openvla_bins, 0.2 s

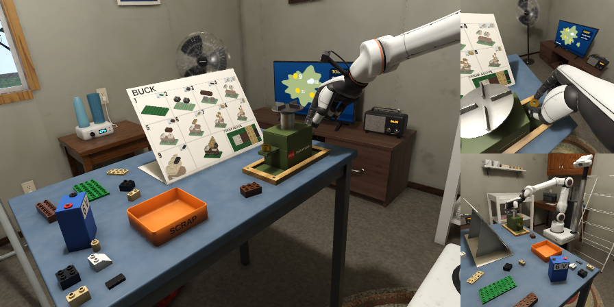R 251 -89 968, -42 82 40, 11 -39 91, 10, tips 22 44 177, 22 88 179, 9 62 104, -14 57 92, -30 56 83. Base. Camera 398, -9 -92 -37

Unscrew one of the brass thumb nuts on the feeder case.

128 128 128 126 109 120 0 128 132 127 129 126 127 128 129 126 128 128 126 128 129 127 128 128 128
